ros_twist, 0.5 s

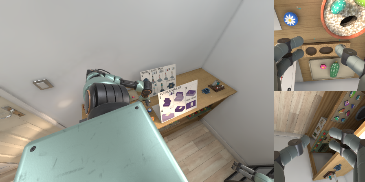R 568 -146 201, 20 37 -91, -44 86 25, 30, tips 0 -24 145, 12 23 146, -12 23 147. L 312 454 152, -3 13 -99, -99 14 4, 50, tips 0 34 145, 12 -33 146, -12 -33 146. Base. Head 66 49. Camera 86 73 823, 27 60 -75, 91 -41 0

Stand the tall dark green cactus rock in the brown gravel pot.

right_twist: {linear: {x: 0.000, y: 0.000, z: 0.000}, angular: {x: 0.00, y: 0.00, z: 0.00}}
right_gripper: {position: 0.030}
right_thumb: {thumb_x: 0.000, thumb_y: 0.000, thumb_z: 0.000}
right_index: {index_x: 0.000, index_y: 0.000, index_z: 0.000}
right_middle: {middle_x: 0.000, middle_y: 0.000, middle_z: 0.000}
left_twist: {linear: {x: -0.033, y: 0.224, z: -0.067}, angular: {x: -0.05, y: 0.18, z: 0.02}}
left_gripper: {position: 0.050}
left_thumb: {thumb_x: 0.000, thumb_y: 0.000, thumb_z: 0.000}
left_index: {index_x: 0.000, index_y: 0.000, index_z: 0.000}
left_middle: {middle_x: 0.000, middle_y: 0.000, middle_z: 0.000}
cmd_vel: {linear: {x: 0.000, y: 0.000}, angular: {z: 0.000}}
head: {pan: 0.00, tilt: 0.00}
